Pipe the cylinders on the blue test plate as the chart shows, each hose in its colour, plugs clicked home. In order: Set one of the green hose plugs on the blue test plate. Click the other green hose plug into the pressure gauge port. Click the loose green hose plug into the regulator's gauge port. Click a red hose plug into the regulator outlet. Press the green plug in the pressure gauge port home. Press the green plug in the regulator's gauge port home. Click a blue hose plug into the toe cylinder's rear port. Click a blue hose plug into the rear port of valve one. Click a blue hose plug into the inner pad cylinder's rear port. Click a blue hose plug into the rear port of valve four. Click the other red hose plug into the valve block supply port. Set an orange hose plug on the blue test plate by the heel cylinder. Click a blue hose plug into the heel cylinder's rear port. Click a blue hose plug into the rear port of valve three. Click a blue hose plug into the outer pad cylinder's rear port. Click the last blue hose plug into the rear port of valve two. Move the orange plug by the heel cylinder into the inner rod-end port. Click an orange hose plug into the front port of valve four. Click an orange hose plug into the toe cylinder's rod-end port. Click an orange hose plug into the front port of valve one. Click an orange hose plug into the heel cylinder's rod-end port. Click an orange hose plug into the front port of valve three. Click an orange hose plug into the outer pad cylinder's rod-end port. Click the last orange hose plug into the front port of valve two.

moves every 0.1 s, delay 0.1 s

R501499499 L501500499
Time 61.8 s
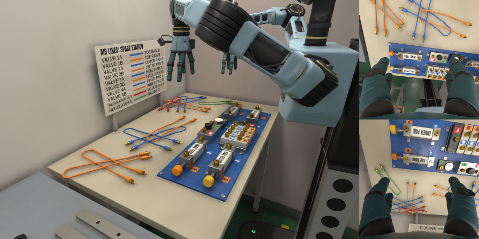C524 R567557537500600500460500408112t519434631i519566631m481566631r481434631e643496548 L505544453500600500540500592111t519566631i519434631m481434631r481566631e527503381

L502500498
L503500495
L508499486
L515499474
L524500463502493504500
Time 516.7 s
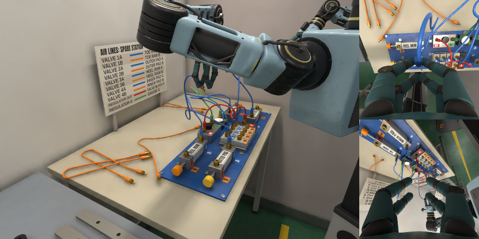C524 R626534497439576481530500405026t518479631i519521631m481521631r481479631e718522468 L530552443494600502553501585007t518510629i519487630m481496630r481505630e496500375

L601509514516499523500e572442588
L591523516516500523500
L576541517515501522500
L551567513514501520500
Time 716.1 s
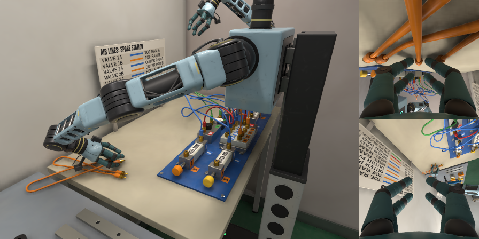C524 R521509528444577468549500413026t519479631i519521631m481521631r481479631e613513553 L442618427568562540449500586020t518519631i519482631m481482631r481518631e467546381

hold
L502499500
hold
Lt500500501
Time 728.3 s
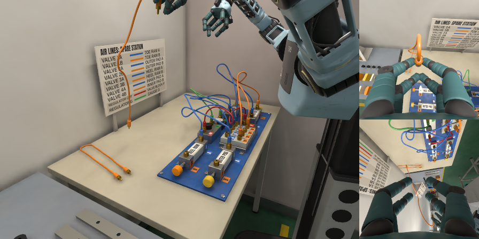C524 R537509501454577455570500429026t519479631i519521631m481521631r481479631e619513548 L493489422434567534546500589008t518511631i519486630m481496631r481506630e541482333

Li502524487
Li502524487
Li502524487
Li502524487
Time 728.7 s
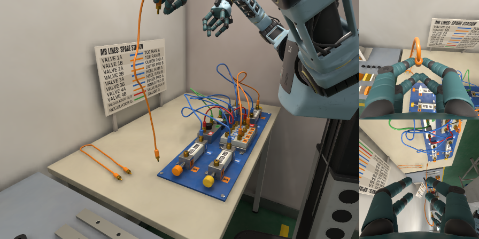C524 R537509501454577455570500429026t519479631i519521631m481521631r481479631e619513548 L493489422434567534546500589008t518511631i519486630m481496630r481506630e541482334

Li502524487
Li502524487
Li502524487
Li502524487
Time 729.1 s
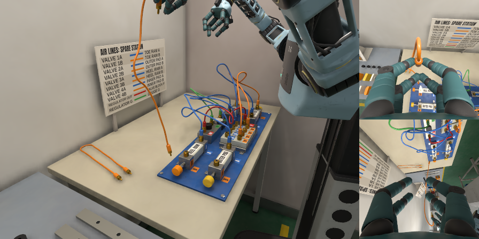C524 R537509501454577455570500429026t519479631i519521631m481521631r481479631e619513548 L493489422434567534546500589008t518511631i519486630m481496631r481506630e541482333

Li502524487
L499500501i502524487
L495499507i502524487
L488499517i503524487
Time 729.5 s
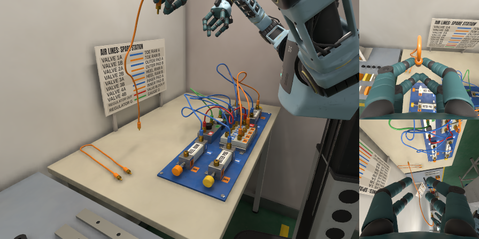C524 R537509501454577455570500429026t519479631i519521631m481521631r481479631e619513548 L493489422434567534546500589008t518511631i519486630m481496631r481506630e541482334

L477499531i503524487
L467500545500502500500i503524487
L457500558500505500500t500483492i502529483m500527482r500474483
L451499565500508500500t500480490i502533479m500531478r500470479
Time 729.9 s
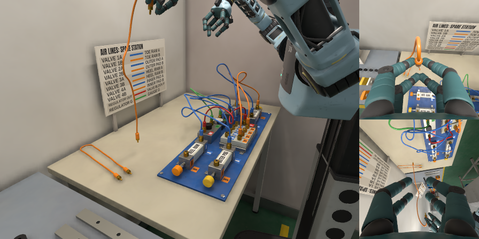C524 R537509500454577455570500429026t519479631i519521631m481521631r481479631e619513548 L485489433435568534546500589008t518511631i519486630m481496630r481506630e538480342

L448499568500510500500t500477487i502537474m500534472r500466474
L450499565500510500500t500474485i502540470m500537468r500463470
L456500557500510500500t500471482i502542465m500540463r500461465
L462501550500509500500t500470481i502543463m500541461r500460463
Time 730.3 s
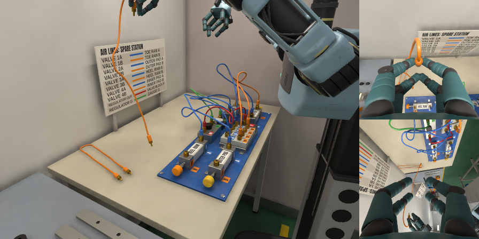C524 R537509501454577455570500429026t519479631i519521631m481521631r481479631e619513548 L468489455440570539555500583007t518511630i519487630m481496630r481506630e531481366

L469510541500509501500i502543463m500541460
L478529529500510500500i502543463r500460463
L489546512500512500500i502543463
L505555490500513500500i502543463
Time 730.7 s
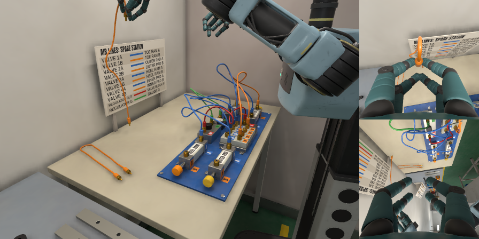C524 R538509501454577455570500429026t519479631i519521631m481521631r481479631e620513548 L458494469446571545564500577007t518511630i519487630m481497630r481505630e532488389

L520557471500513499500i502543463e475515426
L533559458499514499500i502543463
L541562453498515498500i502543463
L545563453497515497500i502543463
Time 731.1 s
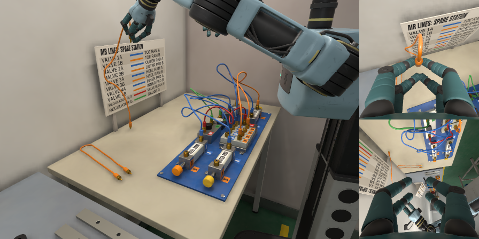C524 R537509500454577455570500429026t519479631i519521631m481521631r481479631e619513548 L463513461453572552575501567007t518511630i519487630m481497630r481505630e524493370

L546564454497515496500i502543463
L545564454497515496500i502543463
L544564453497516497500i502543463
L544564454497515497500i502543463
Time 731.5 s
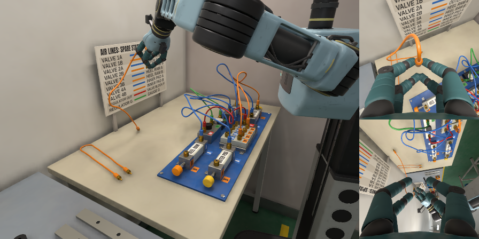C524 R537509501454577455570499429026t519479631i519521631m481521631r481479631e620513548 L478534447463574556585501553007t518511630i519487630m481497630r481505630e523502346

L544565455497515497500i502543463e519529449
L543567457497514497500i501543463
L541568459497513498500i501543463
L539571461497512498500i501543463
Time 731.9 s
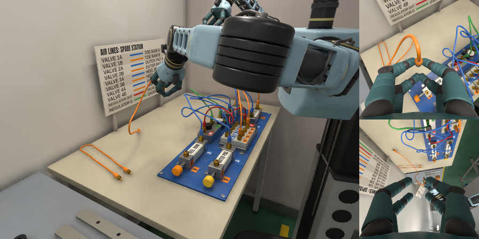C524 R537509500454577455570500429026t519479631i519521631m481521631r481479631e620513548 L492556432474576559592501539007t518511630i519487630m481497630r481505630e529512328

L538572463498511498500i501543463
L534572467498509498500i501543463
L530568471498507499500i501543463
L523555479499505499500i501543463
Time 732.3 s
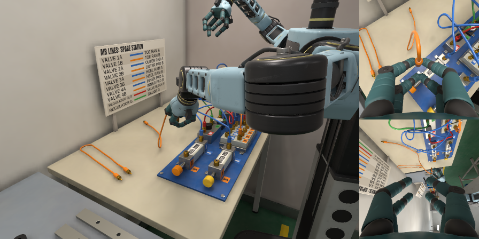C524 R537509500454577455570500429026t519479631i519521631m481521631r481479631e620513548 L503580421482578560596500528007t518511630i519487630m481497630r481505630e537522317

L515540487i501543463e505508495
L509524493t501473484i501540468m500538466r500463468e502505499
L504513497t501477488i502535476m500533474r500468476e499500500
Lt500483492i502529483m500527481r500474483e499501501
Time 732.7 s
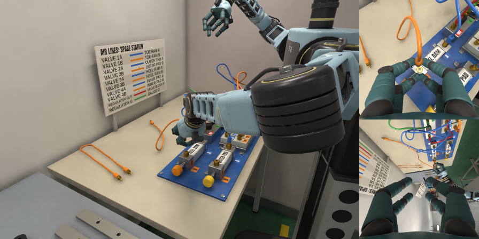C524 R537509500454577455570500429026t519479631i519521631m481521631r481479631e619513548 L508593416485578560597500525007t518511630i519487630m481496630r481506630e540526314

Lt500487494i502524487m500522486r500479488
L501500499499500500500i502524487
Lt500486494i502524488
Li502523488
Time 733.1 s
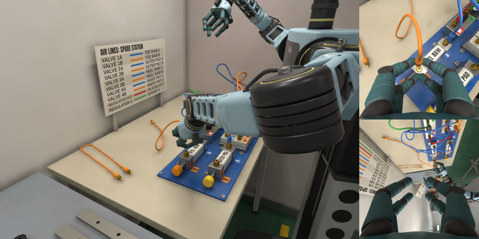C524 R537509500454577455570500429026t519479631i519521631m481521631r481479631e619513548 L508594416485579560597500525008t518512631i519487630m481496630r481506630e540526314

Li502523488
Li502523487
Li502523488
Li502523488
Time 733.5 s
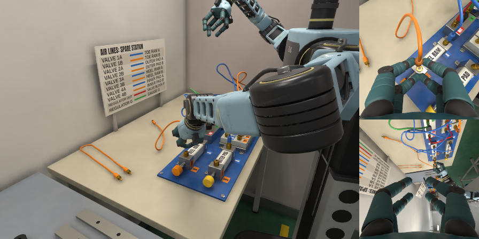C524 R537509500454577455570500429026t519479631i519521631m481521631r481479631e619513548 L508594416485579559597500525008t518512631i519487630m481496630r481506630e540526314

Li502523488
Li502523488
Li502523488
Li502523488
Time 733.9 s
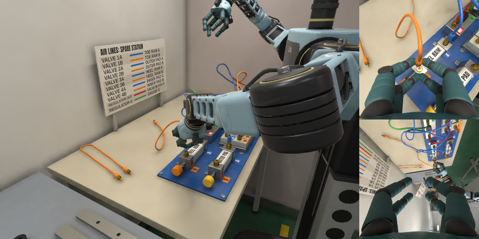C524 R537509500454577455570500429026t519479631i519521631m481521631r481479631e619513548 L508594416485579559597500525008t518512631i519487630m481496630r481506630e540526314

Li502523488
Li502523488
L502501499501500500500i502523488
L502504498501500499500i502523488
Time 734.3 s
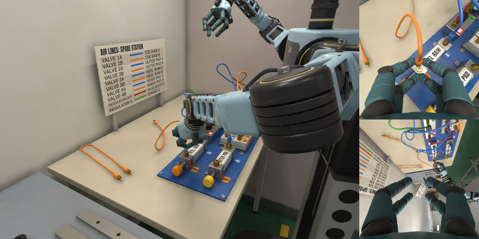C524 R537509500454577455570500429026t519479631i519521631m481521631r481479631e619513548 L508594416485579559597500525008t518512631i519487630m481496630r481506630e540526314

L503508496502500498500i502523488
L504511495502500497500i502523488
L504512494502500497500i502523488
L503509496i502523488
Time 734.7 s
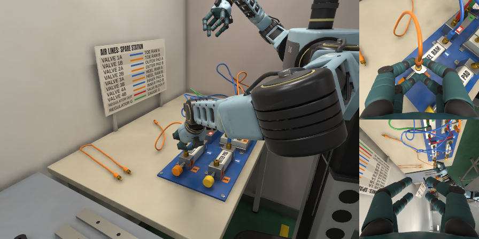C524 R537509500454577455570500429026t519479631i519521631m481521631r481479631e619513548 L509597415487578561597497525008t518512631i519487630m481496630r481506630e540527314

L501506497i502523488
L501505499i502523488
L501505500i502523488
L501505500i502523488
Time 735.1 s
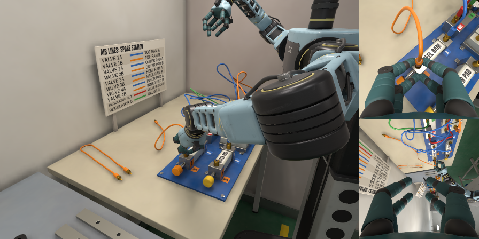C524 R537509500454577455570500429026t519479631i519521631m481521631r481479631e619513548 L509599414488578562597496525008t518512631i519487630m481496630r481506630e541528314

L501505500i502523488
Li502523488
L501502499i502523488
Lt500483492i501526485m500525483r500476484
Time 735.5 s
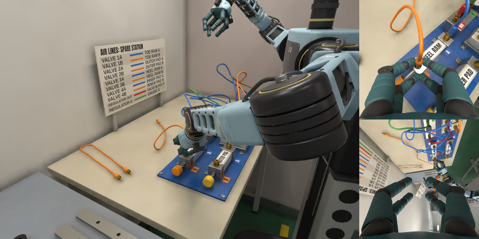C524 R537509500454577455570500429026t519479631i519521631m481521631r481479631e619513548 L509601414488578562597496525008t518512631i519487630m481496630r481506630e540528314

Lt500479490i501531481m500530479r500471480
Lt500476487i501535477m500533474r500467476
Lt501473484i501539471m500537468r500463470
Lt501470481i501542466m500540463r500461465
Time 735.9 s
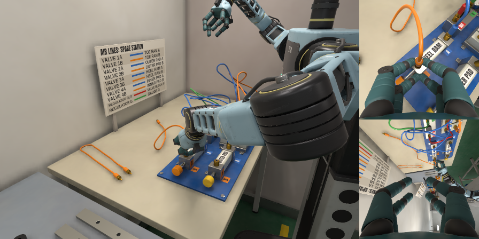C524 R537509500454577455570500429026t519479631i519521631m481521631r481479631e619513548 L509601414488578562597496525008t518511630i519487630m481496630r481506630e540528314

L501503500t500469480i501543464m500541460r500460463
L501506501i501543464
L501508501i501543464
L501509500
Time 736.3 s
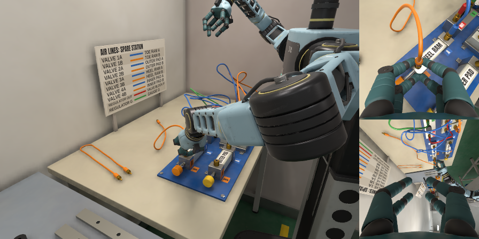C524 R538509500454577455570500429026t519479631i519521631m481521631r481479631e619513548 L509601414487577562597496525007t518511630i519487630m481496630r481505630e540529314

L500508500
L501509499
L501510499
L501510499
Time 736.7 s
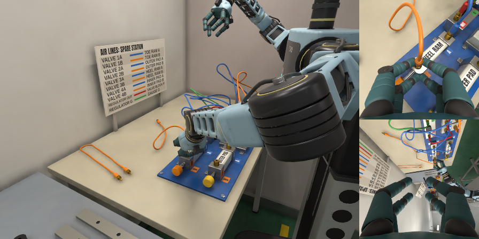C524 R538509500454577455570500429026t519479631i519521631m481521631r481479631e619513548 L509602415487577562597496525007t518511630i519487629m481496630r481505630e540529314

Lt501469479i500542466
hold
L501502500
L501500500
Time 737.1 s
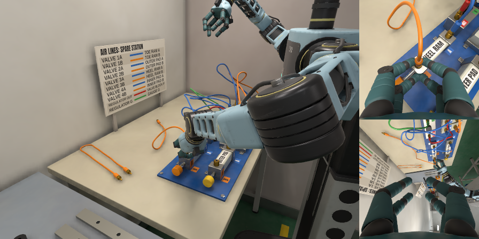C524 R538509500454577455570500429026t519479631i519521631m481521631r481479631e619513548 L509604414487577562597496525007t519511630i519487630m481496630r481505630e540530315

L501499500
hold
L501500500
hold
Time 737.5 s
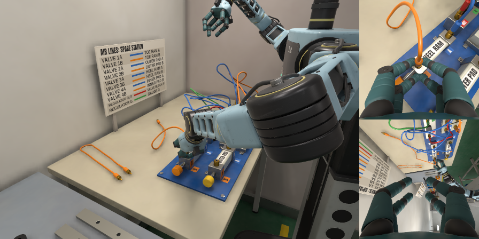C524 R537509500454577455570500429026t519479631i519521631m481521631r481479631e619513548 L509603414487578562597496525007t519511630i519487630m481496630r481505630e540529315

hold
hold
hold
hold
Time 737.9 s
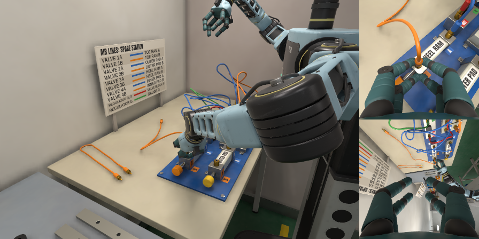C524 R537509500454577455570500429026t519479631i519521631m481521631r481479631e619513548 L509603414488578562597496525007t519511630i519487630m481496630r481505630e540529315

hold
Lt500476486i500535477m500534473r500467475
Lt500491496i500513494m500513493r500487493
Lt500501500i500499500m500499500r500501500
Lt500503500i500497500m500497500r500503500
Lt500505500i500496500m500495500r500505500
Lt500510500i500490500m500486500r500512500
Lt500509501i500490501
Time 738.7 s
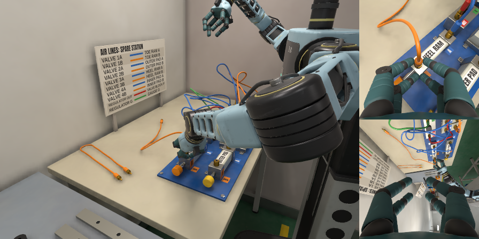C524 R537509500454577455570500429026t519479631i519521631m481521631r481479631e619513548 L509604415488578562597496525016t519515630i519483630m481492631r481510630e539529315

Lt500504501i500495501m500489500r500509501
Li500501501r500505501
Lt500499500
hold
L501498498m500499500r500501500
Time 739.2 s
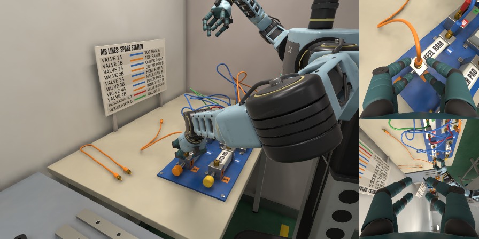C524 R537509500454577455570500429026t519479631i519521631m481521631r481479631e619513548 L509604415488578562597496525026t519521631i519478631m481480631r481520631e539529315

L501495496
L503485491
L504473486
L504452484
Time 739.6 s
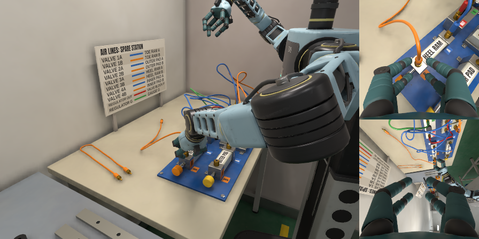C524 R537509501454577455570500429026t519479631i519521631m481521631r481479631e619513548 L510601413488578562597496525026t519521631i519479631m481479631r481521631e541529313

L504434485
L503421490
L503415494
L502413497
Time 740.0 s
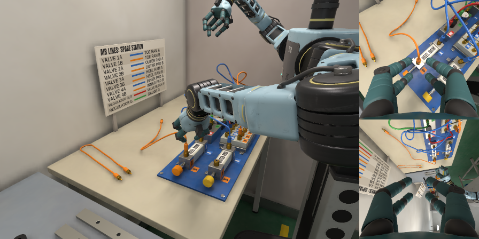C524 R537509500454577455570500429026t519479631i519521631m481521631r481479631e619513548 L510580408487578562597496525026t519521631i519479631m481479631r481521631e550525307

L502414499
L502420500e497481503
L502430500
L502446500
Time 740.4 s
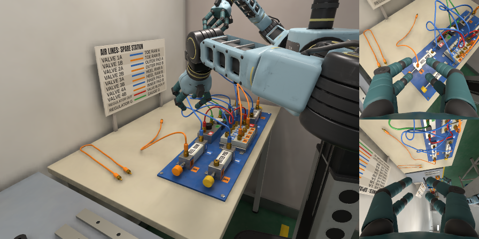C524 R537509500454577455570500429026t519479631i519521631m481521631r481479631e619513548 L510552408487578561597496525026t519521631i519479631m481479631r481521631e552521306

L502463500
L501479500
hold
L501496500
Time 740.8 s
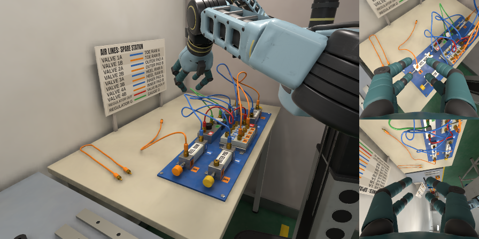C524 R537509500454577455570500429026t519479631i519521631m481521631r481479631e619513548 L511540408488578562597496525026t519521631i519479631m481479631r481521631e550517307

hold
hold
hold
B500500498
B499501493
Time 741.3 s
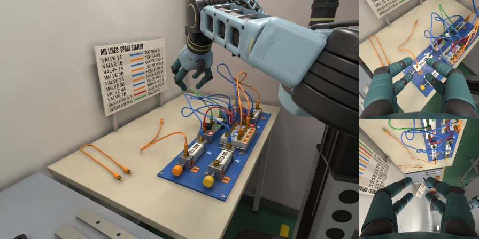C524 R537509500454577455570500429026t519479631i519521631m481521631r481479631e619513548 L511540408488578562597496525026t519521631i519479631m481479631r481521631e550516307

B497502485
B496504476
B495505467
B494506460
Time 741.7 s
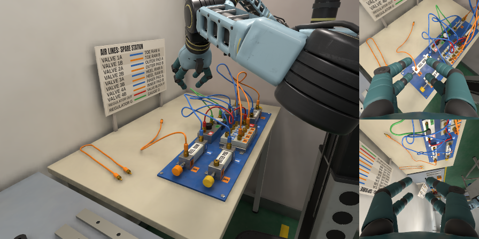C524 R543509503452577457566500425026t519479631i519521631m481521631r481479631e626513546 L511540412491578562598496520026t519521631i519479631m481479631r481521631e546516309

B493507453
B492508446
B491509439
B490510434
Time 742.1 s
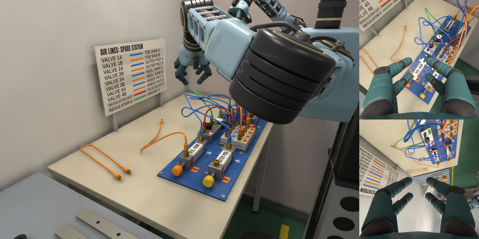C524 R558509509446577465554500416026t519479631i519521631m481521631r481479631e645513540 L513540424500578563600496505026t519521631i519479631m481479631r481521631e534516316

B489510429
B489511425
B488512422
L500500499 B488512419
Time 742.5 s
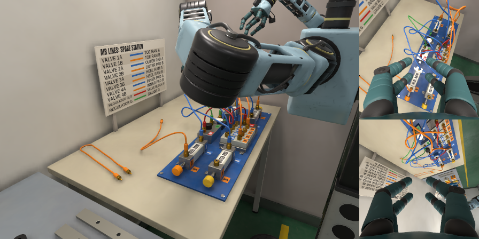C524 R582509514440577477535500406026t519479631i519521631m481521631r481479631e673513526 L520540441514578561598496483026t519521631i519479631m481479631r481521631e517516331

B488512417
B488513416
B487513416
B487513417
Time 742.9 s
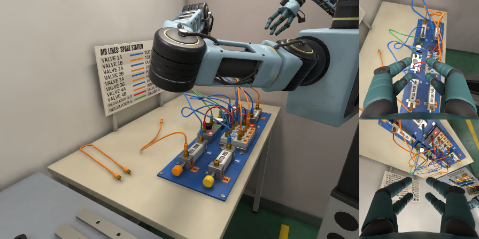C524 R610509513436577493511500401026t519479631i519521631m481521631r481479631e701513503 L532540457529578556591496459026t519521631i519479631m481479631r481521631e502516351

B488512419
B489512421
B489512425
B489511429
